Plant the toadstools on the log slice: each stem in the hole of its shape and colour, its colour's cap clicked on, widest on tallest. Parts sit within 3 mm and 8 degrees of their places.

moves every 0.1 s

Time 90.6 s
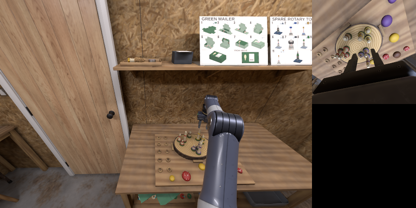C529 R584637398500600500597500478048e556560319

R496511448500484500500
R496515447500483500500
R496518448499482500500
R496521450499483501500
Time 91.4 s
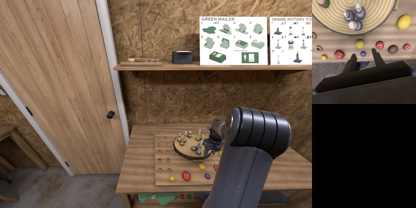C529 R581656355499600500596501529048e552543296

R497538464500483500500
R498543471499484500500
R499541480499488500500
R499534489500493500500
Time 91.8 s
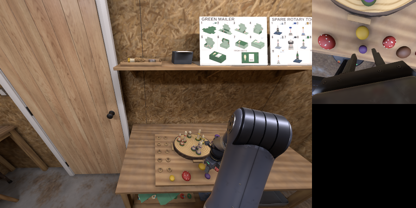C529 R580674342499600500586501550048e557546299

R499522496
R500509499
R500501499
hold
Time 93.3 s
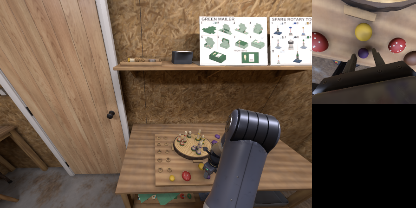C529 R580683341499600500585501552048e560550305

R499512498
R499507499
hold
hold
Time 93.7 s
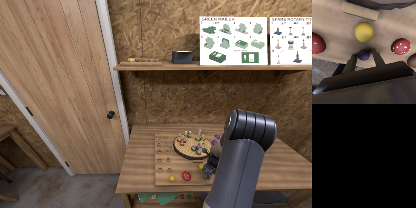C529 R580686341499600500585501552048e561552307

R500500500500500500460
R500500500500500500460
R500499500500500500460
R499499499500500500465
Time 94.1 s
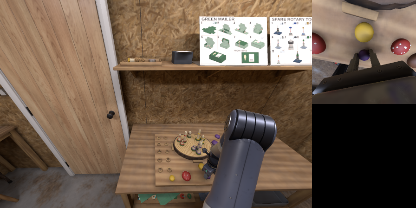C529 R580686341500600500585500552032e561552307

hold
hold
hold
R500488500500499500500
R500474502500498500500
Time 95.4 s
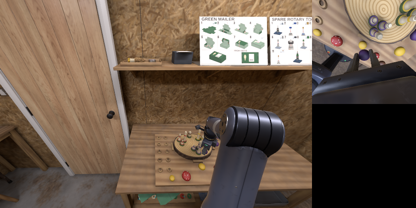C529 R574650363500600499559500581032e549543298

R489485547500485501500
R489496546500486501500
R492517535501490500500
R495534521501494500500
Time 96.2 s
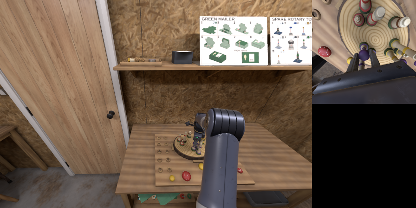C529 R569662384500600499539500592032e550556316

hold
hold
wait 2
R500503499
R499506499
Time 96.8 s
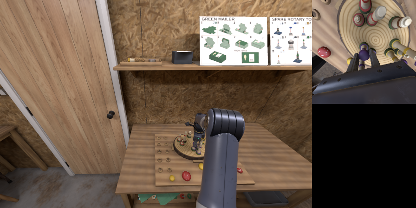C529 R569663384500600499539500592032e550556317

R499507499
R500507499
R501507499
R500506500
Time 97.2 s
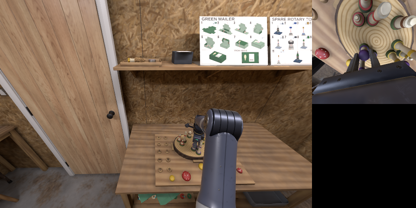C529 R569666384500600499539500592032e550557318

R500504500
R500501499
hold
hold
R500501499500500500510
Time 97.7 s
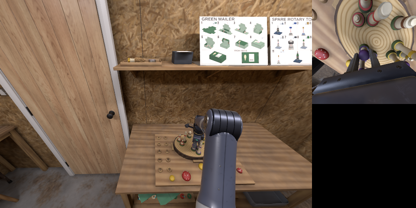C529 R569666385500600500539500592032e551557318

R500501499500500500508
hold
hold
R501497499
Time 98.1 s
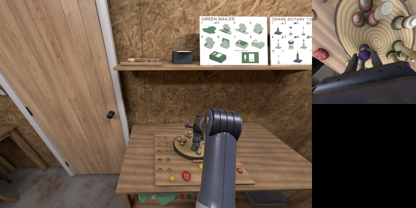C529 R569667384500600500539500592040e551558318

R501489499
R501482499
R501486499
hold
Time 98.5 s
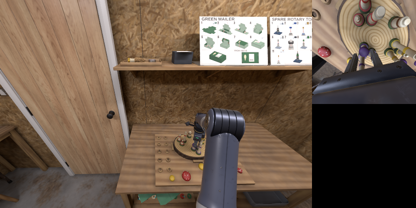C529 R569662384500600500539500592040e550556316

hold
R500500499500500500474
hold
hold
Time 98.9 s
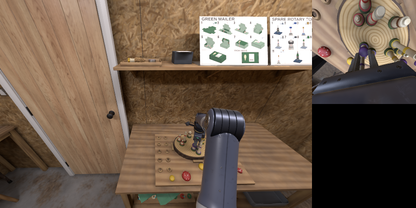C529 R569662384500600500539500592021e550556316

hold
hold
hold
R500500499
R500504499
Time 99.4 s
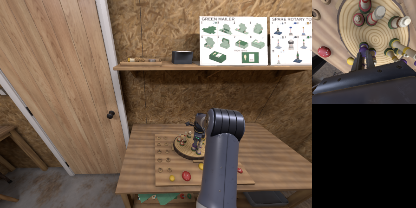C529 R569662384500600500539500592014e550556316

R500508499
R500510499
R500514499
R500514499
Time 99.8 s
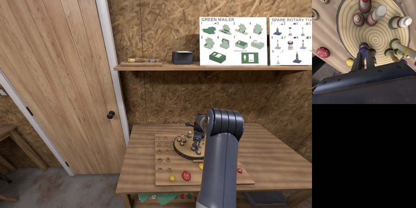C529 R570663385500600500539499592014e551556318

R500513499
R500507499
R500502499
R500501499
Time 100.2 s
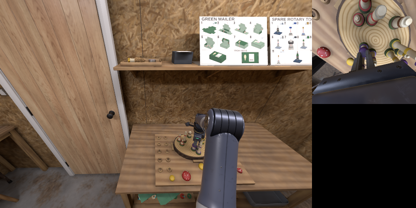C529 R569663385500600500539500592014e550556317

hold
hold
R499488498
R496476495500501500534
R484478483500507500500
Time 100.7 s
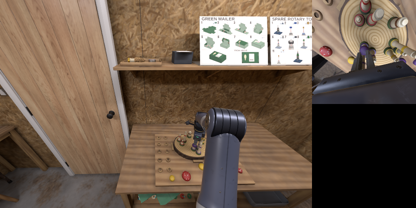C529 R569658384500600500540500592018e549554314

R471488469500513500500
R465498464500516500500
R464506464500518500500
R466511465500519500500
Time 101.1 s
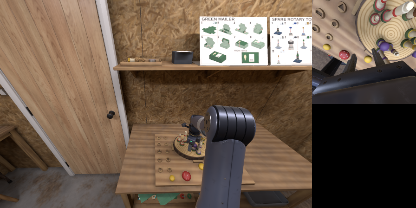C529 R554656370500600500560500580048e542545304

R467512465500519500500
R466514465500520500500
R467516467500519501500
R467518467499519501500
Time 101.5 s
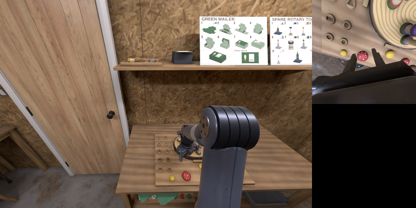C529 R539663355500600500581500559048e536541297

R468519467499519500500
R469523468500519500500
R471526470500518501500
R479526478500512501500
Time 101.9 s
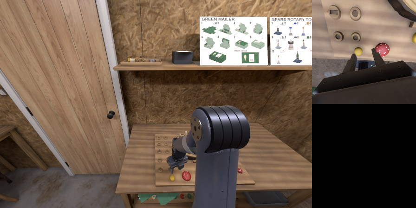C529 R526673341500600500594500534048e530541297

R488524487500506500500
R495514494
R499504498500501501500
hold
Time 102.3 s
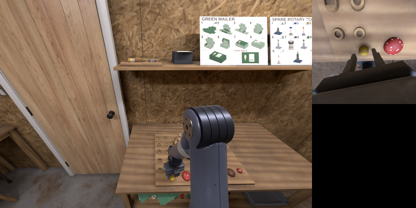C529 R522679337500600500596500528048e528544301

hold
R500500500
hold
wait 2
R500507500
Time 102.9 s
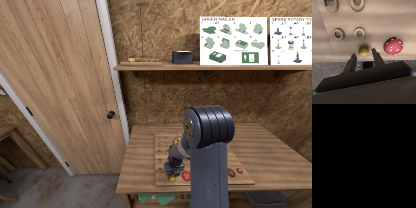C529 R522679337500600500596500528048e528544302

R499514500
R499515500
R500511500
R500505500
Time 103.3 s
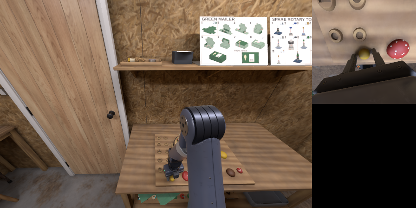C529 R522685338500600500596500528048e527547307

hold
hold
R501500500500500500460
R501500499500500500460
R500500499500500500460
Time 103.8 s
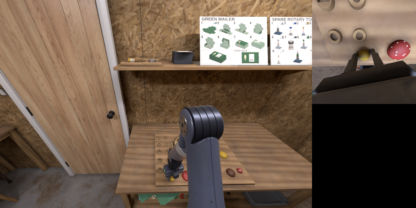C529 R522686338500600500596500528038e526548308

R500499500500500500462
hold
hold
R501500499
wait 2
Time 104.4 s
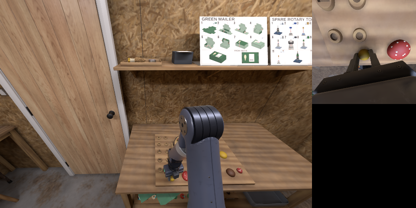C529 R522686338500600500596500528032e526548308

hold
R503488502
R508475507500501500500
R518469516500506500500
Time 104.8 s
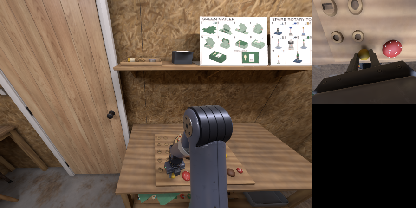C529 R524679340500600500596500526032e528545303

R527468525500511500500
R531470529500515500500
R533471531500517499500
R534473532500517499500
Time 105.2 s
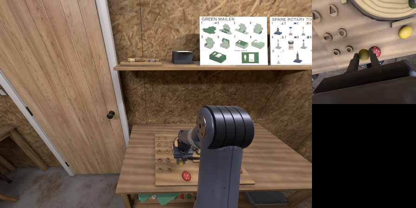C529 R538665353500600499600500503032e535542298

R534475533500518500500
R535476533500518500500
R536477533500518499500
R536478534500518499500
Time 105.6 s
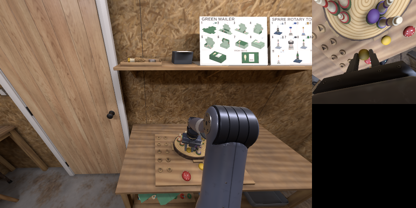C529 R553655368500600499597500476032e541544302

R535480534500517500500
R536481534501517500500
R536482534501518499500
R536483535500518499500
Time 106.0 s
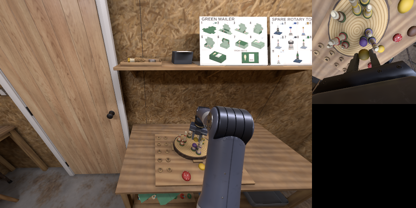C529 R569647384500600499587500450032e548550309

R537485536500518500500
R537489536501517500500
R538492537501518500500
R538499536500517499500
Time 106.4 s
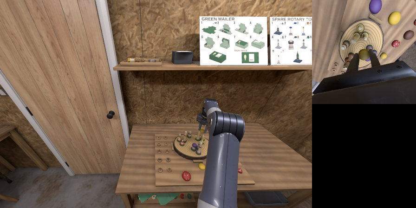C529 R586643400499600499570500429032e556562321

R536509534500515499500
R526527524501510500500
R515540514501505500500
R506538506501502499500
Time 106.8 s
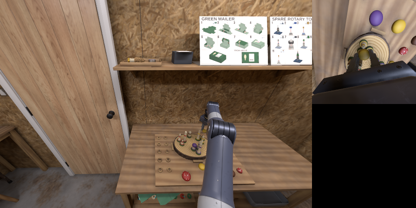C529 R596656409499600499560500420032e564580332

R501528502
R499515500
hold
hold
hold
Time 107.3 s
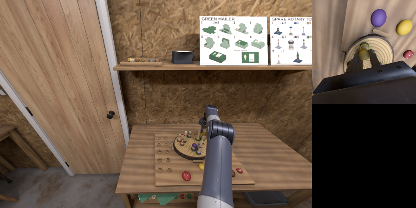C529 R596662410500600499560500420032e564583333

R500499499
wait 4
R500499498
hold
hold
hold
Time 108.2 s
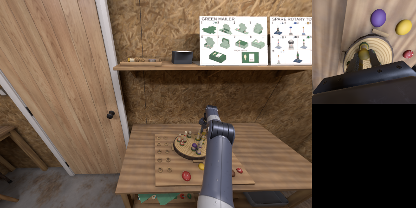C529 R596662409500600500560500420032e565582333

R499502498
R500505498
R500506498
R500506499
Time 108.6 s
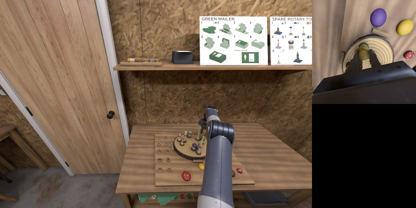C529 R596664409500600499560500420032e565583333

R500506499
R500506499
R500503499
hold
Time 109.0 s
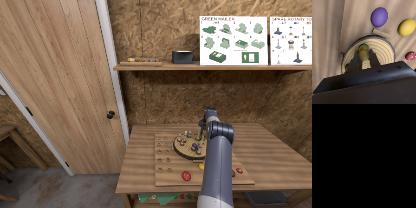C529 R596667409500600500560500420032e565584334

hold
R499500499500500500510
R499500499500500500508
hold
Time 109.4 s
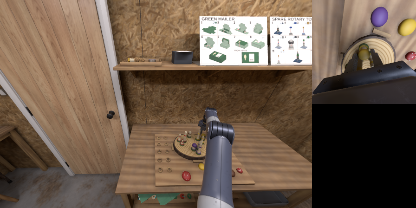C529 R596667409500600500560500420041e565584334

hold
R500494499
R500485499
R500483499500500500474
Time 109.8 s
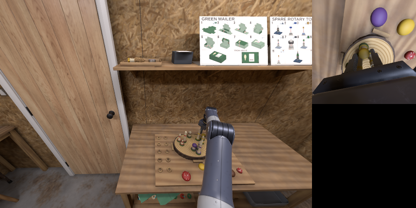C529 R596664409500600500560500420040e565583333

R500490499
hold
hold
hold
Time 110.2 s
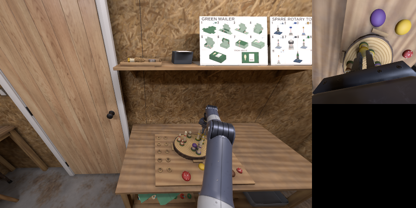C529 R596662409500600499560500420014e564582333

hold
R500502499
R500506499
R500510499
R500512499
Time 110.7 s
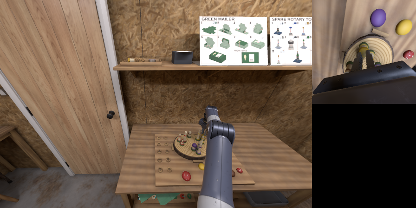C529 R596663409500600500560500420014e565582333

R500514499
hold
R500510498
R500504498
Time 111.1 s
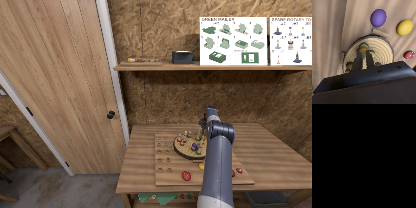C529 R596663409500600500560500420014e565583334

R500501498
R500501499
hold
hold
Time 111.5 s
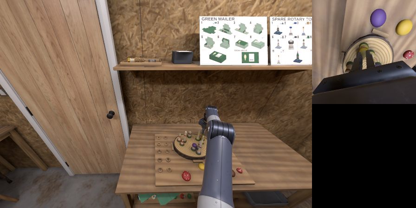C529 R596663409500600499560500420014e565583333

R500488498
R502476494500500500534
R513476480501497500500
R525486464500493500500
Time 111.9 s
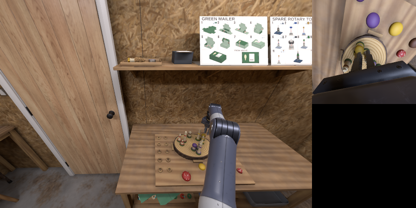C529 R600656403500600500563500422014e565577330

R531497456500490500500
R531505454500489500500
R531510455500488500500
R531512456500488500500
